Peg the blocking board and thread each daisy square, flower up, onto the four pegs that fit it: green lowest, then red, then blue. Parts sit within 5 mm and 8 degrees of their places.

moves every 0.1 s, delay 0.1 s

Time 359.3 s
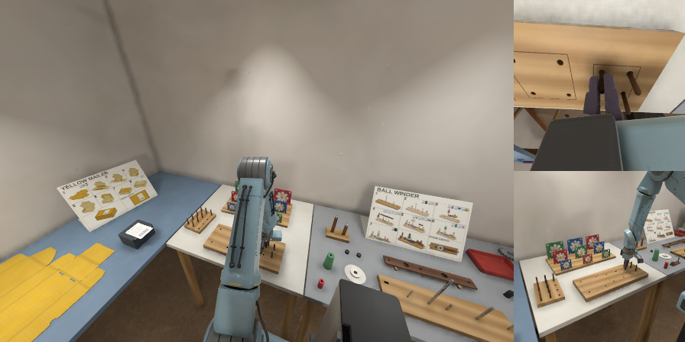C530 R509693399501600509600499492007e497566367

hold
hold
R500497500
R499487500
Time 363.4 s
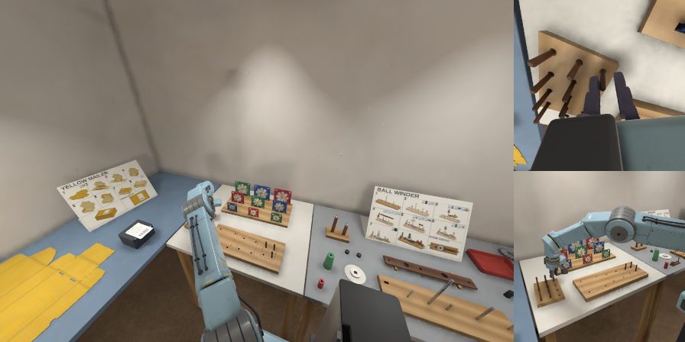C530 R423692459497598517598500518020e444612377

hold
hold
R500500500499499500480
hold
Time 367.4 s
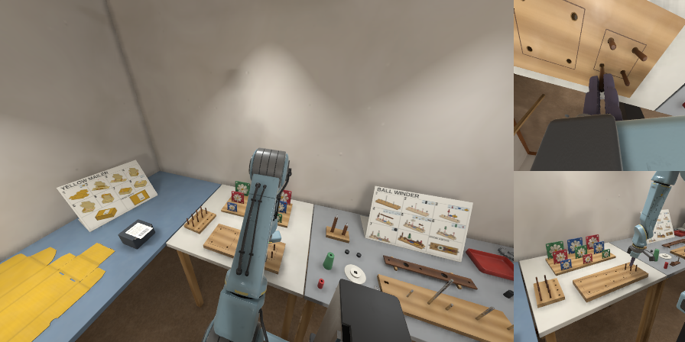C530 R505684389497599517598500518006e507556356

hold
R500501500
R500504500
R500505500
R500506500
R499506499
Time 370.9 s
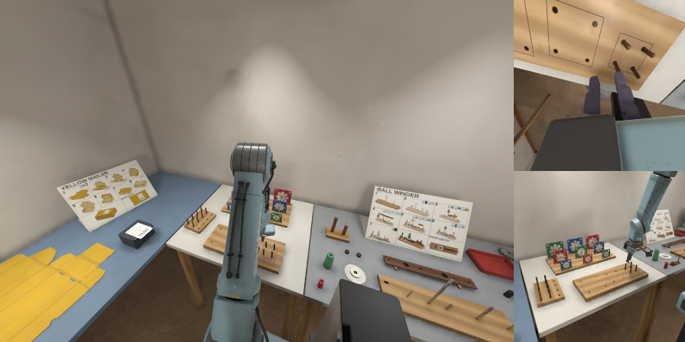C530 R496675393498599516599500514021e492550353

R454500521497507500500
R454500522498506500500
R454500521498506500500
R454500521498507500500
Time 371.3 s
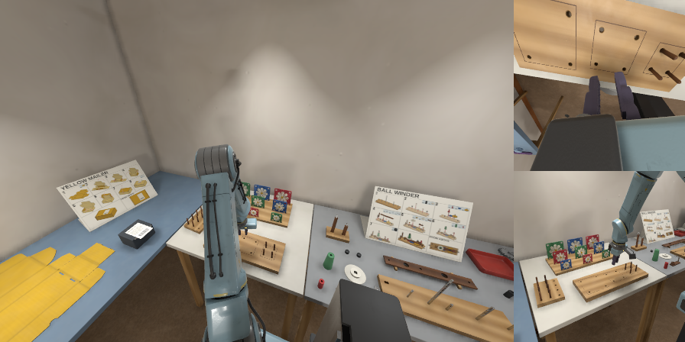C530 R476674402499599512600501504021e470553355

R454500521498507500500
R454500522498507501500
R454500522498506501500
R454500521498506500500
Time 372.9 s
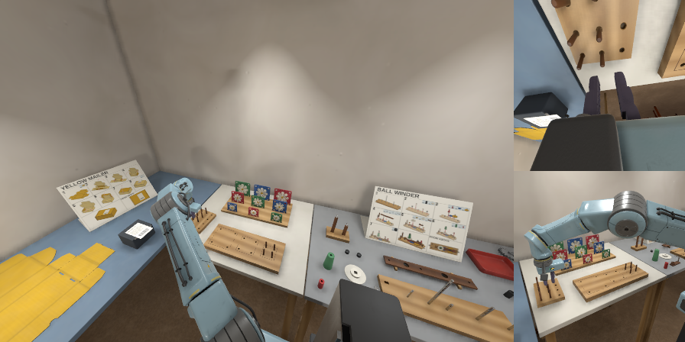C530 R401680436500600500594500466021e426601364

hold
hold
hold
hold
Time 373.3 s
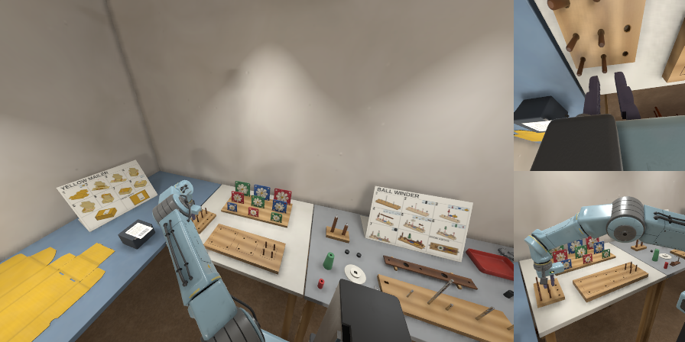C530 R401683436500600500594500466021e426603364

R501506500
R501513499
R502518499
R502518499
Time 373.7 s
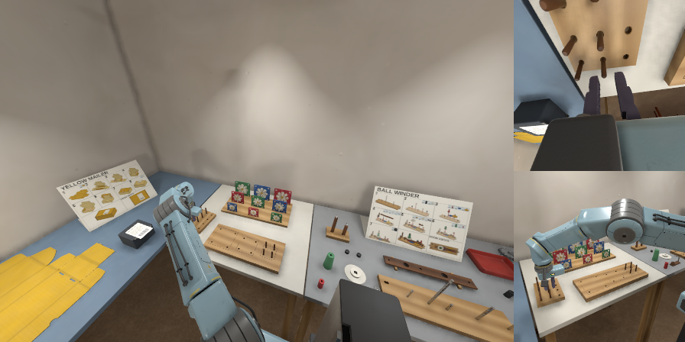C530 R401687436500600500594500466021e426605365

R502515500
R502510499
R501504499
hold
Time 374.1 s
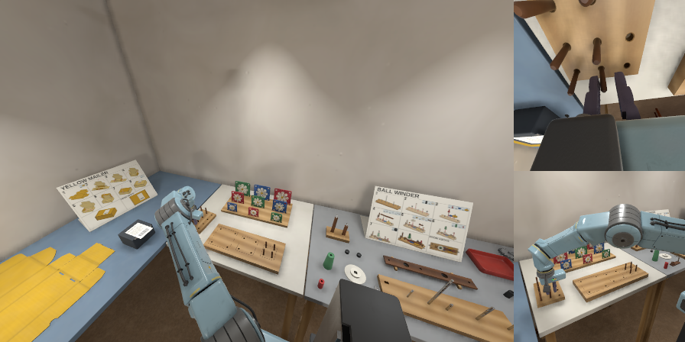C530 R402692435500600500594500466021e426608365

hold
hold
R500500500500500500479
hold
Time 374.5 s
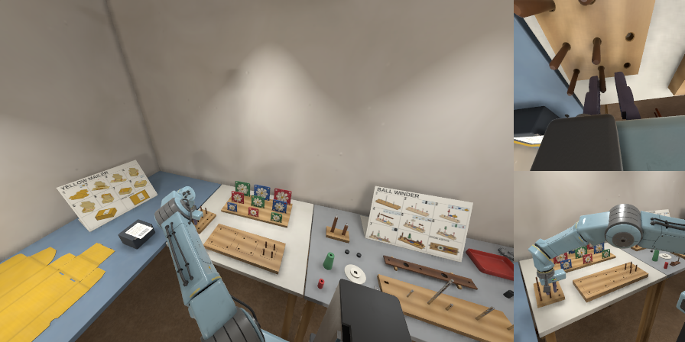C530 R402692435500600500594500466020e426608365

hold
hold
hold
hold
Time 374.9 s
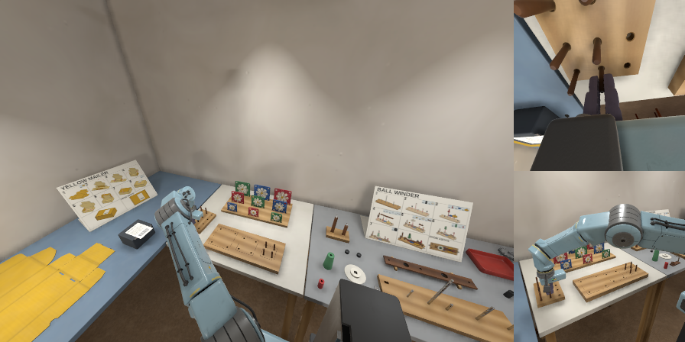C530 R402692435500600500594500466006e426608365

R500496500
R500489500
R500479500
R502469500
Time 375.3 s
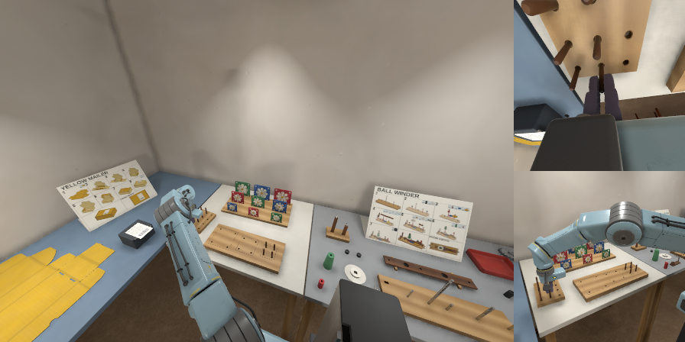C530 R402689435500600500594500466006e426606365

R510464497
R523465493
R535474489
R545486487e511464491
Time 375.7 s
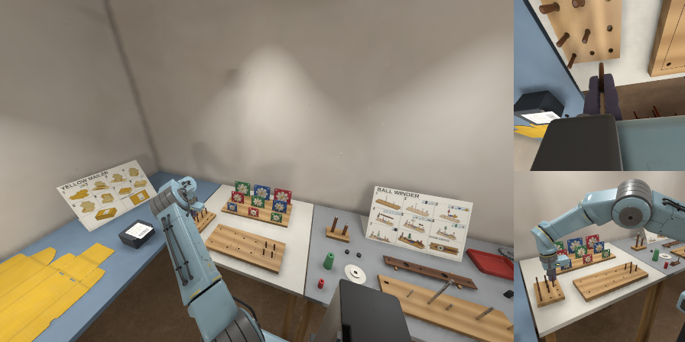C530 R409675434499600500594501466006e428593362

R549496485
R549500485500499499500
R549500485
R550500485
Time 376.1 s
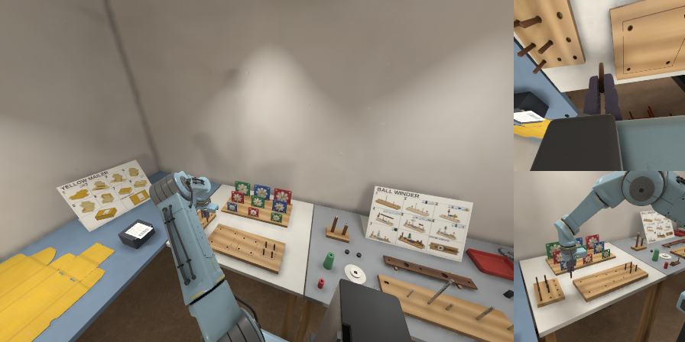C530 R430673427500600500594500467006e434579359

R550500484
R550500485
R550500485
R550500485
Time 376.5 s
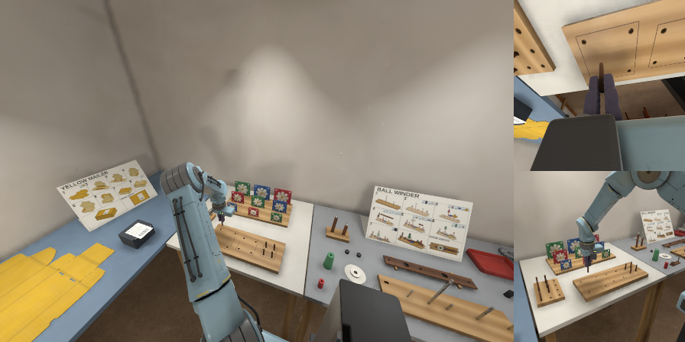C530 R452673421500600500594500467006e444569359

R550500485
R550500485
R549500485
R549500485
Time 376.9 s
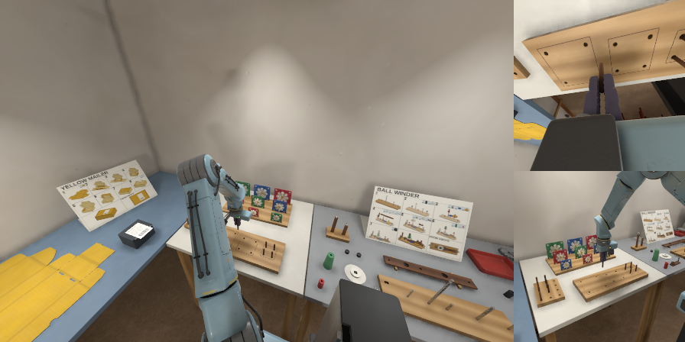C530 R474673414500600500594500467006e457563360

R547506485
R542517487
R530525491
R514526496
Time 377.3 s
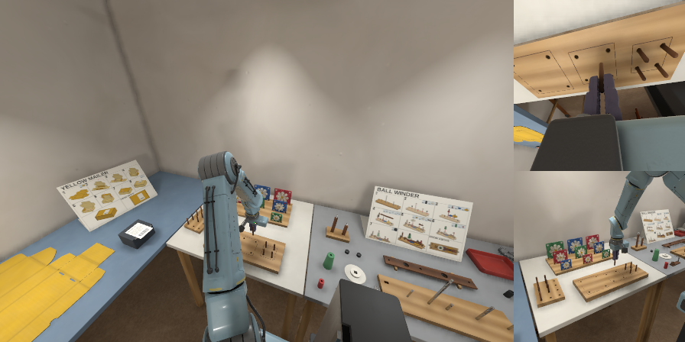C530 R494678408500600500594500467006e471561363

R503519498
R500509500
R500502500
hold
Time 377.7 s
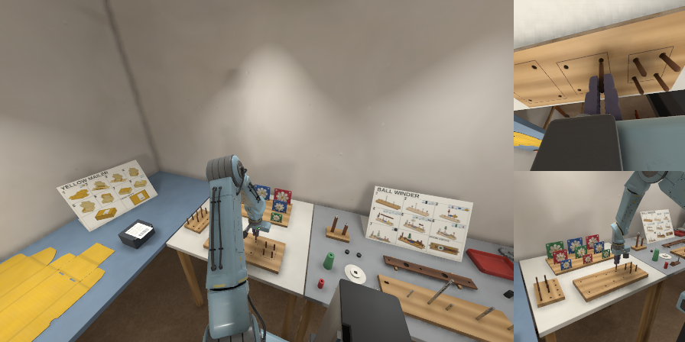C530 R496684408500600500594500467006e474566367

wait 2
R500501500
R500503500
R500505500
R500506500
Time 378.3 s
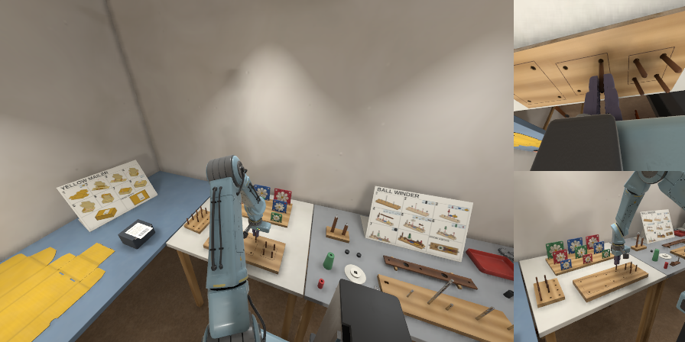C530 R496685407500600500594500467006e475566367

R500506500
R500505500
R500505500
R500506500
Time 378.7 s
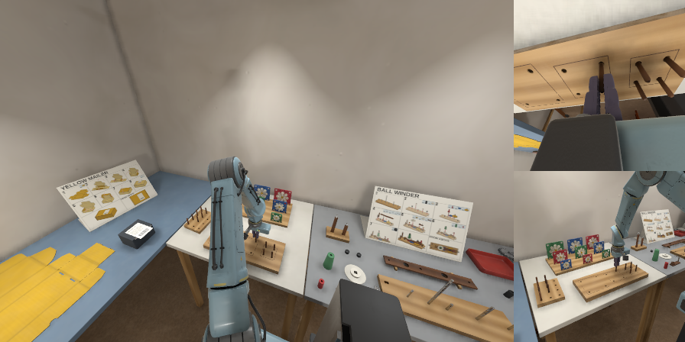C530 R496688407500600500594500467006e475568368

R500506500
R500506500
R500506500
R500506500
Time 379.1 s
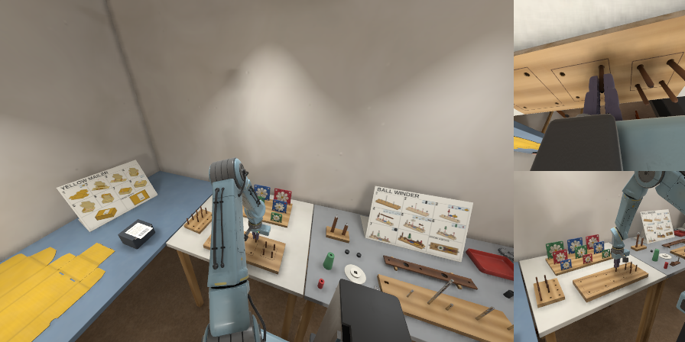C530 R496690407500600500594500467006e475570370

R500505500
R500503500
hold
R500501500
hold
R500501500500500500514
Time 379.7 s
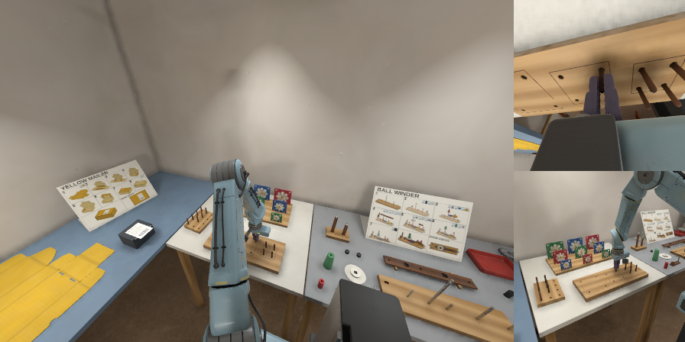C530 R496692407500600500594500467006e476571371

hold
hold
hold
R500499500
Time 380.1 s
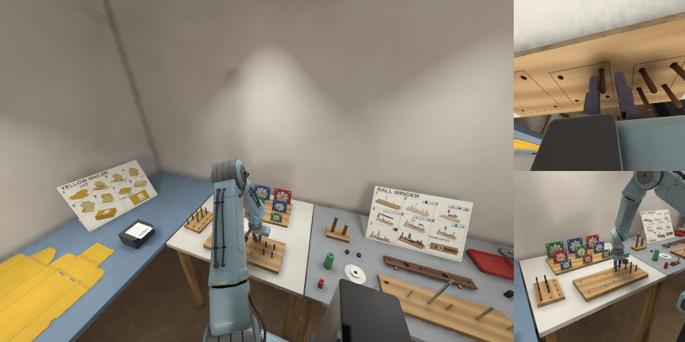C530 R496692407500600500594500467021e476571371

R499490500
R497479501
R491466504
R485460507500499500500
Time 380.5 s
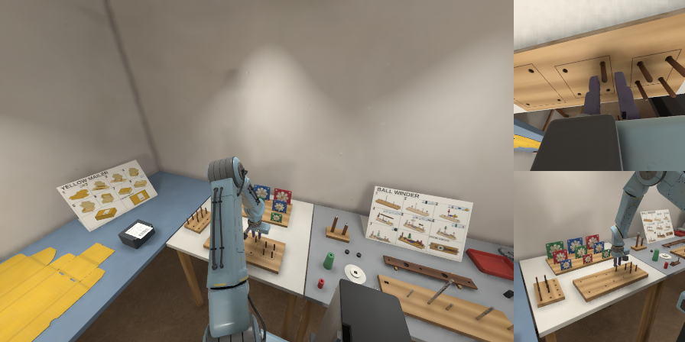C530 R495686408500600500594500467021e475568369

R472469512501498500500
R459484517501497500500
R452495520501496500500
R450499521501496500500e466512499
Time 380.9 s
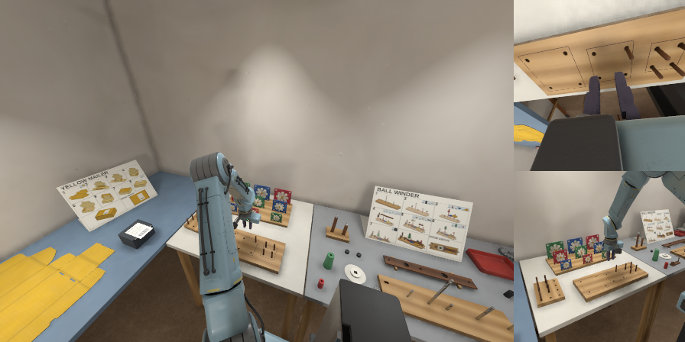C530 R481675413500600501595500470021e465562362

R451500521501496500500
R450500521501495499500
R451500520502495499500
R451500521502496500500
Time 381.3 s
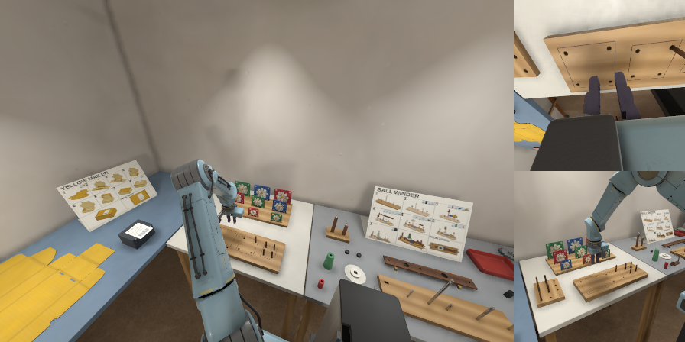C530 R459674423501600503597500477021e451568362

R451500521502496500500
R451500521501496500500
R451499520501496500500
R452500521502496500500
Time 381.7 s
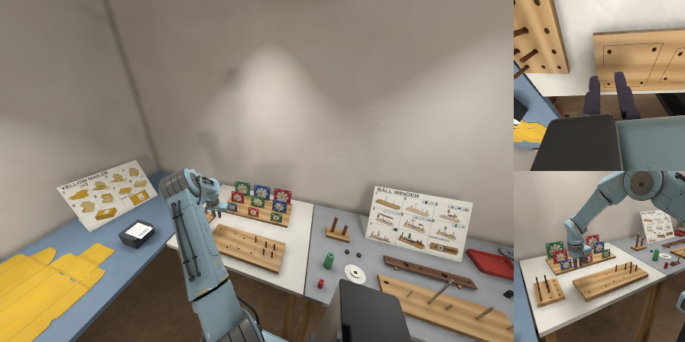C530 R437674432501600505598500483021e440576362

R451500521502496500500
R452500520502496500500
R455505519502496501500
R458511518501496501500
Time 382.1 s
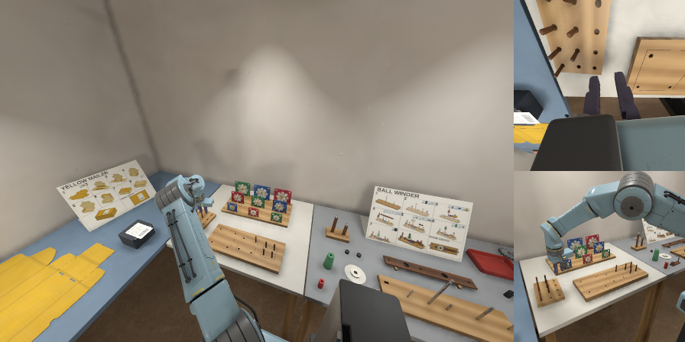C530 R416674440501600508599500489021e433589364

R470518513
R486523506501499500500
R497517502
R499507501
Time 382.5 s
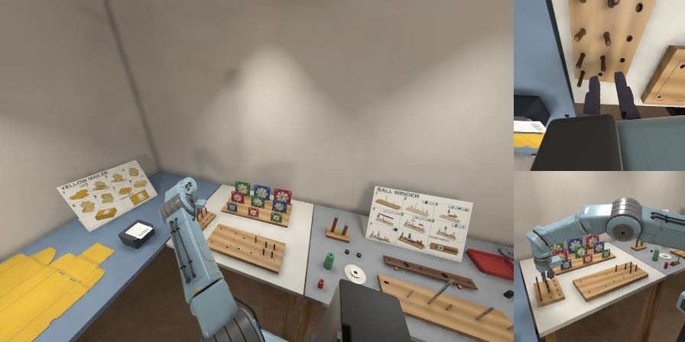C530 R405682445501600508600499492021e430604367

R500501501
hold
hold
R501507500
R501514500
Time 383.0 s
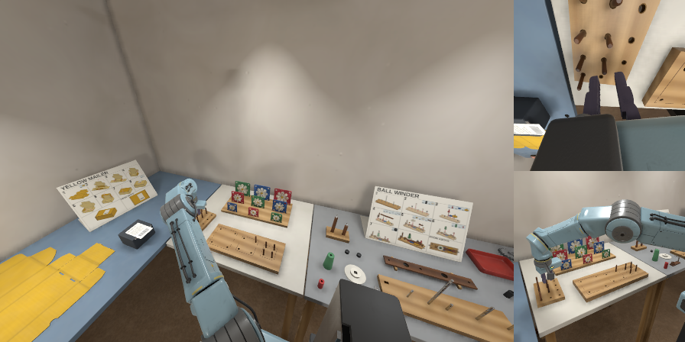C530 R405683445501600509600500492021e430606368

R501519501
R501519500
R502515500
R502509500
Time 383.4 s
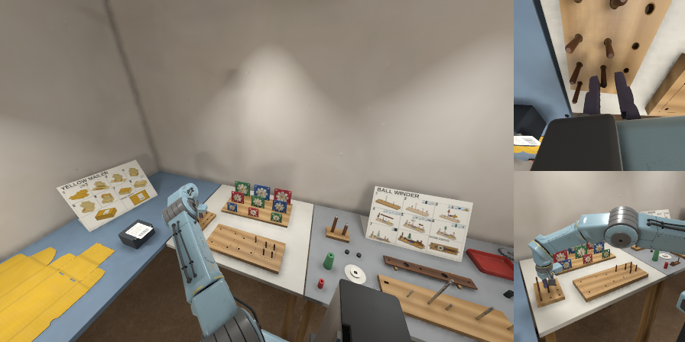C530 R406691445501600509600500492021e430610369

R501504500
hold
hold
hold
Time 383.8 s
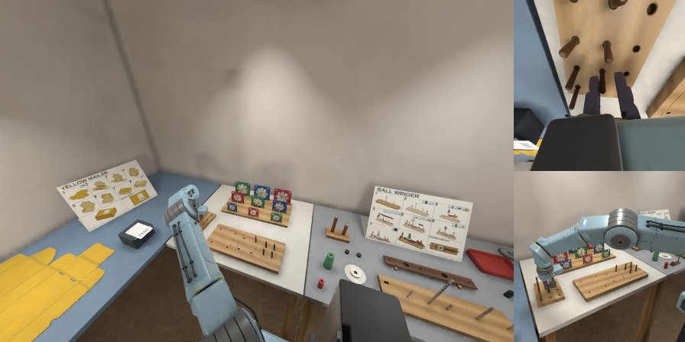C530 R406693445501600509600500492021e430612369

hold
R500500500500500500479
hold
hold
hold
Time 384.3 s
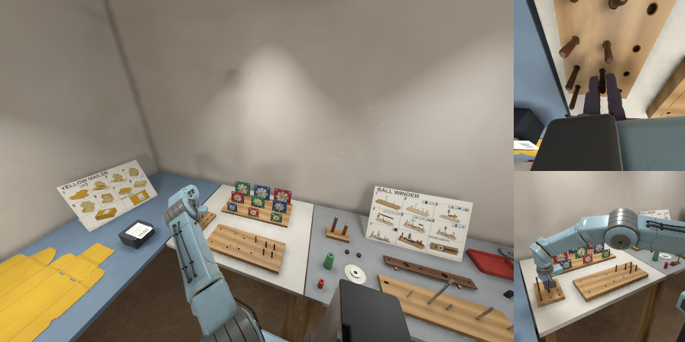C530 R406693445501600509600500492007e430612369

hold
hold
R500496500
R500488500
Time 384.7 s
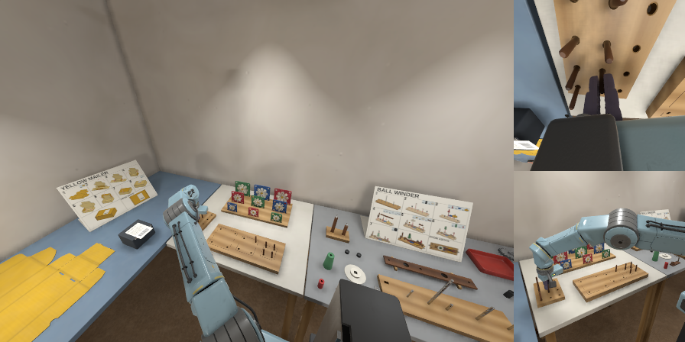C530 R406693445501600509600500492007e430612369

R501478500
R502469499
R509464494
R521465486
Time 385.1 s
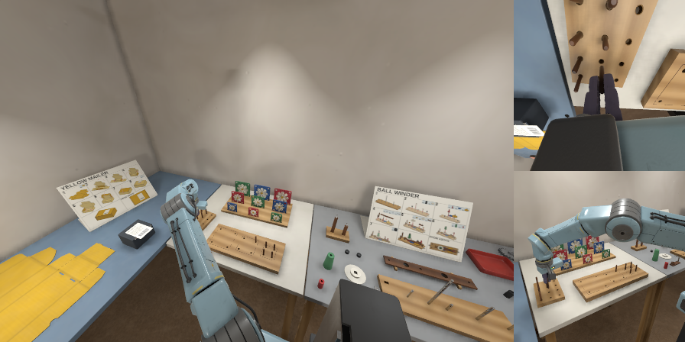C530 R407682444501600509600500492007e430605368

R532473479
R539487474e507455484
R542497472e509462486
R544500471
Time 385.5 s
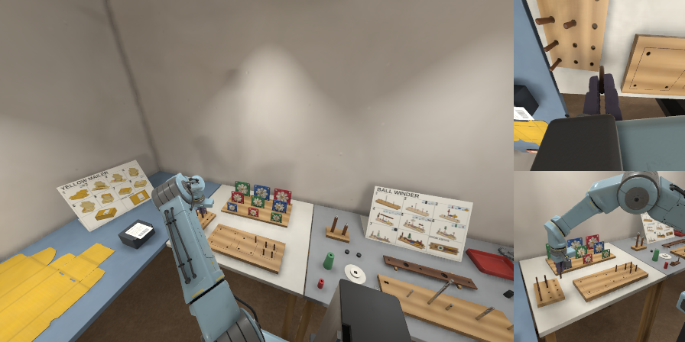C530 R422673435500600509600500492007e433584361

R545499471
R544500471
R544500471
R545500471
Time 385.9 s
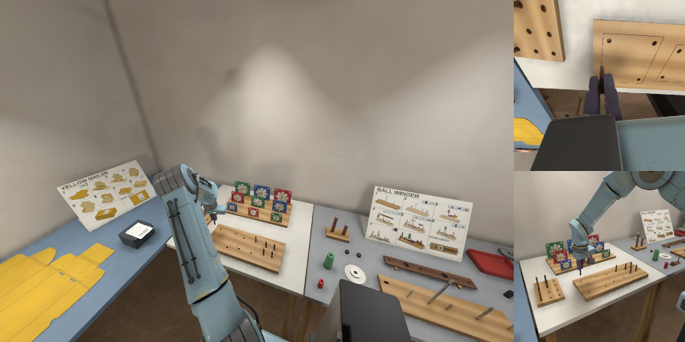C530 R441673422500600509600500492007e440570357

R544500472
R544500472
R544499471
R544499471
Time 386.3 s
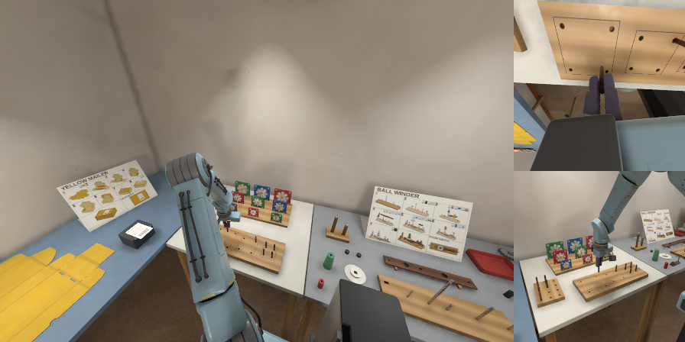C530 R461673410500600509600500492007e452560355

R545500471
R544500472
R542506473
R538517476
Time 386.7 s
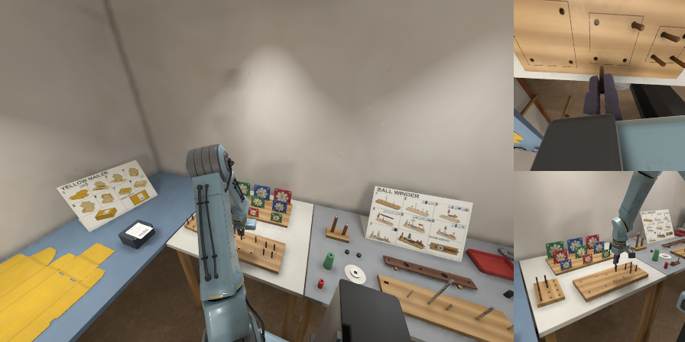C530 R480673397501600509600500492007e467552354

R527524483
R513525491
R503519497
R500510500
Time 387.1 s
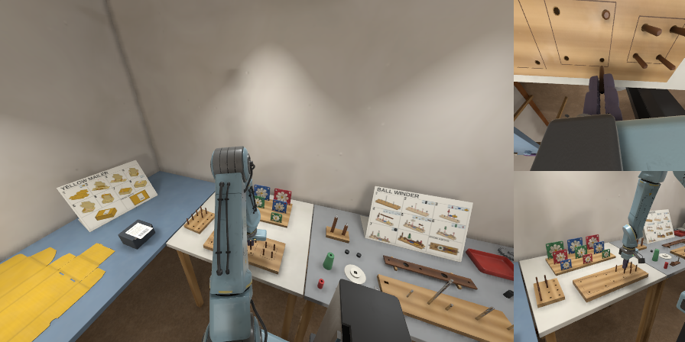C530 R490683391501600508600500492007e481555358

hold
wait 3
R500501500
R500504500
R501505500
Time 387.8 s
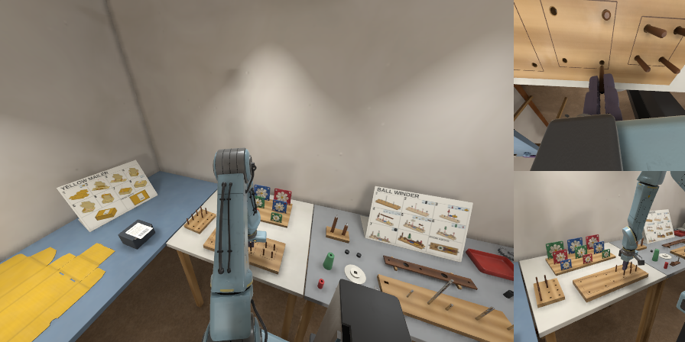C530 R490684391501600509600500492007e482557360

R501505501
R500505501
R499506500
R500506499
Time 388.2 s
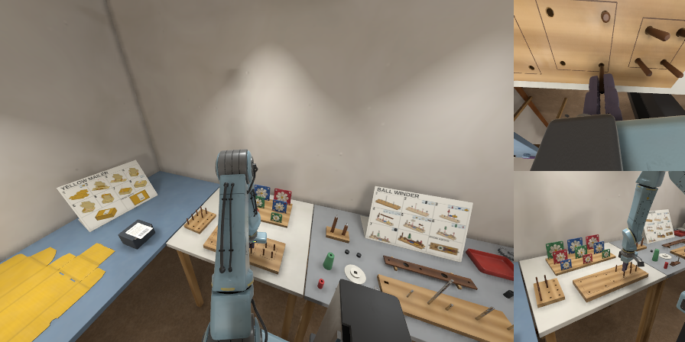C530 R490687391501600509600500492007e483559362

R500506499
R500506500
R500506500
R500505500
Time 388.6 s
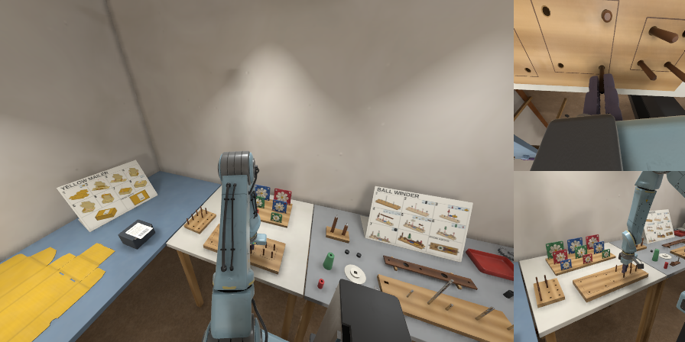C530 R490689391501600509600500492007e484561364

R500505500
R500506500
R500506500
hold
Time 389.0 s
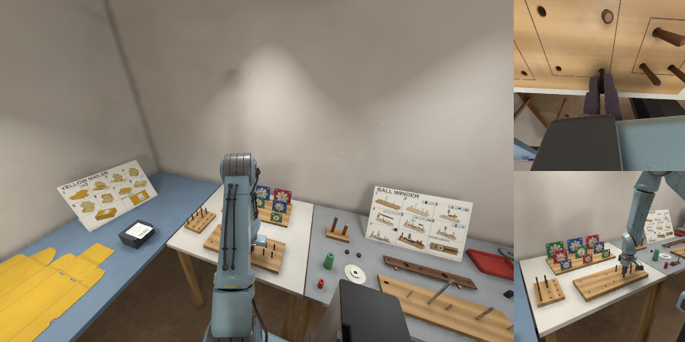C530 R490692391501600509600500492007e486562365

hold
R500501500500500500513
hold
hold
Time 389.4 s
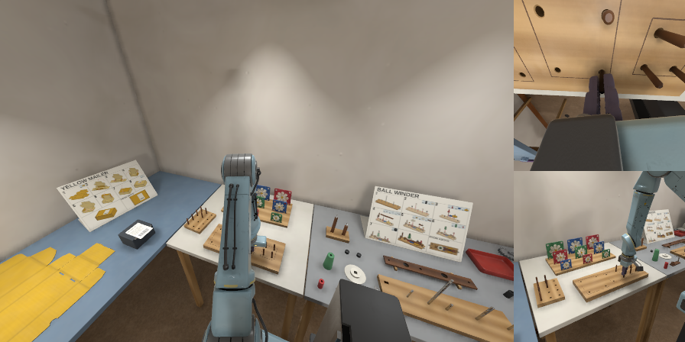C530 R490693391501600509600500492009e486563366

hold
R500498500
R499489500
R497478501
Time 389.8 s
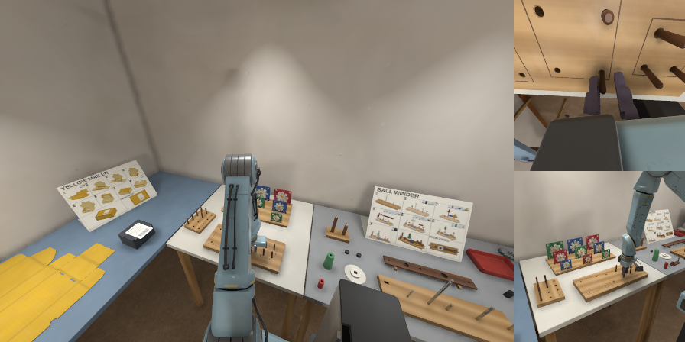C530 R490692391501600509600500492020e486563366

R493466504500499500500
R487461509
R476471518501498500500
R466485526501497500500
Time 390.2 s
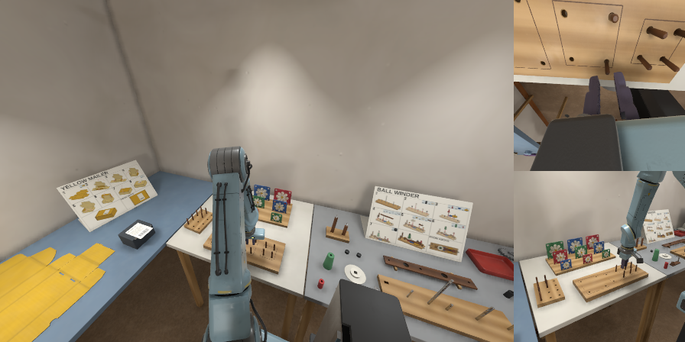C530 R487679393501600509600500493020e477554357

R462494531501496500500
R460498531501496500500
R460500531501496500500e465517504
R460501532501496500500e468518504
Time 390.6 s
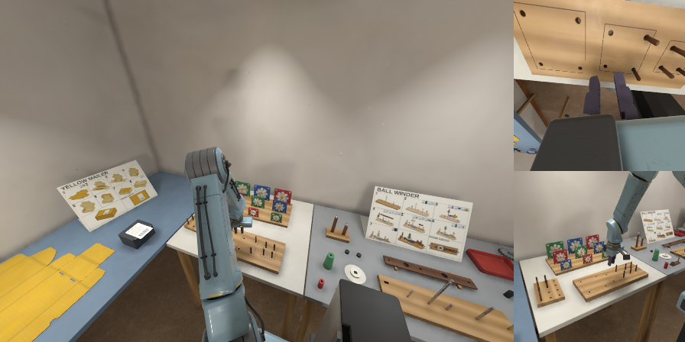C530 R471675405500599510600500498020e463556356

R460500531502496500500
R462500531502497500500
R461500531501497500500
R460500531501496500500
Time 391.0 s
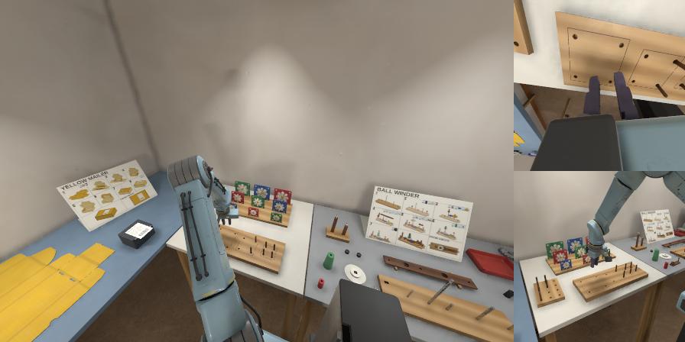C530 R453675419500599512600500504020e450564358

R461500531502496500500
R461500531502496500500
R460500532502496501500
R461500532501497501500
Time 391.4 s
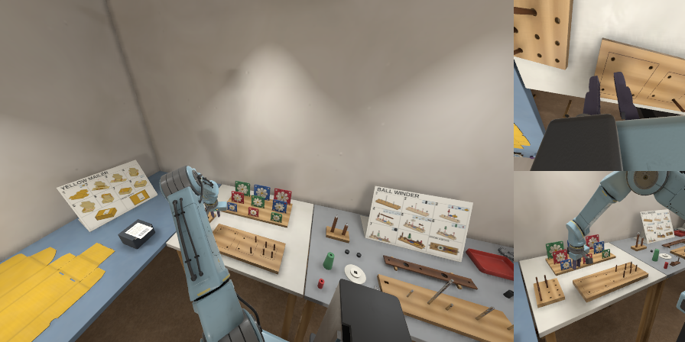C530 R436674433499599514600500510020e441575361

R461500531501497500500
R462501530502496500500
R465506527502496501500
R471512525501497501500
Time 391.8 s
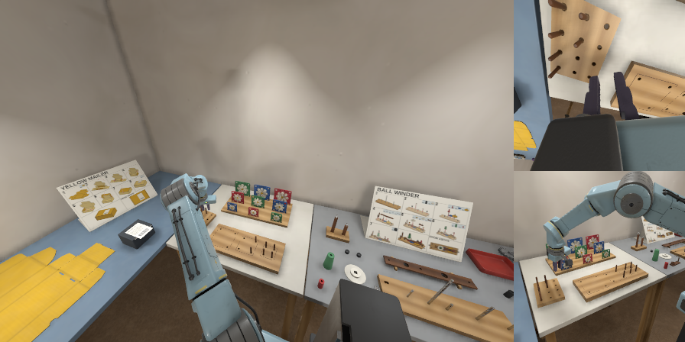C530 R418674446498599516599500515020e436590366

R480517517
R490520508501499500500
R498516503
hold
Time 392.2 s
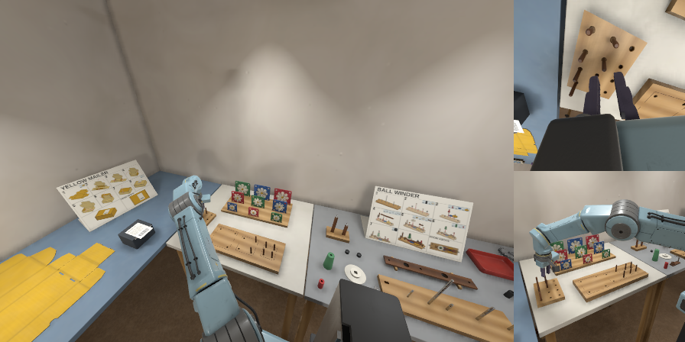C530 R409681453497599516598499518020e435607371

R500502501
hold
hold
hold
